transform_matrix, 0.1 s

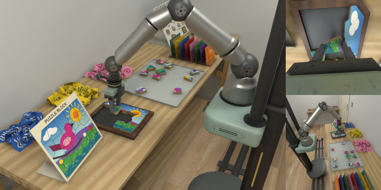R 537 278 866, 0 0 -100, 9 -100 0, 51. Base. Camera -132 1209 1651, 41 -74 -53, -87 -49 1
matrix: 0.995 0.095 0.001 0.537 0.095 -0.995 -0.005 0.278 0.001 0.005 -1.000 0.866; gripper: 0.051
base: 0.000 0.000 0.000

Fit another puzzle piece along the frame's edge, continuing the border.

matrix: 0.995 0.095 0.001 0.525 0.095 -0.995 -0.002 0.324 0.001 0.002 -1.000 0.862; gripper: 0.047
